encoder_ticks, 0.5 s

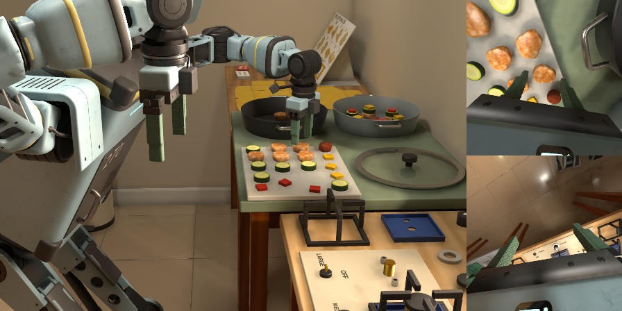R joints 28 118 33 116 -49 102 -140, 339 -366 311, 0 0 -100, 0 100 0, 110. L joints 126 69 -99 103 92 -88 10, 487 404 56, 0 1 -100, 41 91 0, 62. Torso joints 381. Base. Camera 606 -1213 629, -18 91 -36, 98 19 0
2369,3396,2426,3371,1485,3211,451,110,3485,2830,922,3224,3094,1051,2167,62,381,0,0,2048

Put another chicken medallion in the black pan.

2369,3395,2426,3371,1485,3211,451,110,3451,2826,915,3217,3078,1087,2166,56,381,0,0,2048
